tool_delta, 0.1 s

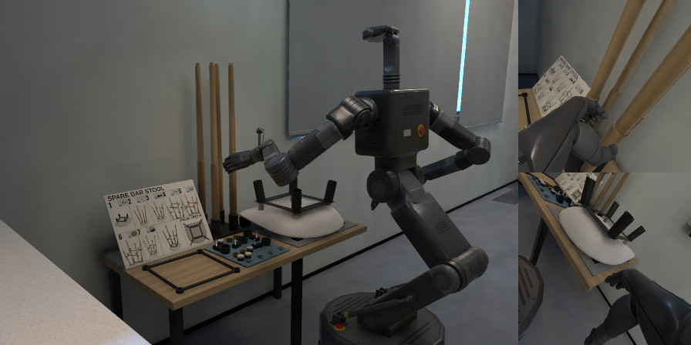R 613 637 2087, -16 99 5, -94 -17 29, 96, tips 15 -12 123, 21 106 124, 4 106 125, -13 107 122, -28 104 102. L -113 382 1987, -28 50 82, 94 -1 33, 51, tips 15 -16 124, 21 -81 126, 4 -82 125, -12 -81 122, -27 -82 111. Base. Camera 1266, 0 21 98, 100 0 0

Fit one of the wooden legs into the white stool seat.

R500500500t500500500i500500500r500500500 L505499524500500500496t500498500i500501500m500502500r500501500l499500498 B500500500
